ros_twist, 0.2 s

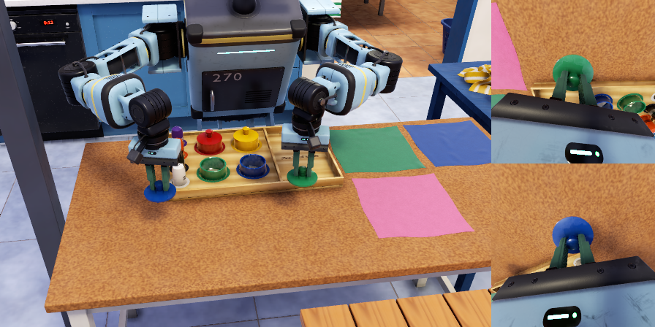R 583 -272 129, 1 0 -100, -26 -97 0, 21. L 578 84 130, 1 0 -100, -26 -96 -1, 21. Base. Camera 1544 -205 838, -81 12 -57, 15 99 0

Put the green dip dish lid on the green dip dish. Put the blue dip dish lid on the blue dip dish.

right_twist: {linear: {x: 0.000, y: 0.000, z: 0.000}, angular: {x: 0.00, y: 0.00, z: 0.00}}
right_gripper: {position: 0.014}
left_twist: {linear: {x: -0.120, y: -0.148, z: 0.005}, angular: {x: -0.03, y: 0.00, z: -0.16}}
left_gripper: {position: 0.015}
cmd_vel: {linear: {x: 0.000, y: 0.000}, angular: {z: 0.00}}
